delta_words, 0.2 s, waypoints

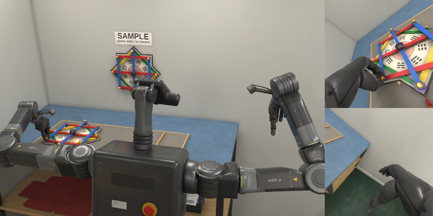R 396 575 1158, 0 100 0, 28 0 96, 96, tips 15 -12 123, 21 106 124, 4 106 125, -13 107 122, -28 104 102. L -607 799 1551, 0 100 0, -3 0 -100, 7, tips 14 -33 125, 24 -55 127, 7 -55 126, -10 -40 66, -21 -39 60. Base. Camera 853, -1 39 92, 100 3 0

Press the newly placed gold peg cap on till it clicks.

R right 0 L down 2 tipaway 0 close 7t502489497i499506497m499502498r500500499l500500500 B500500500
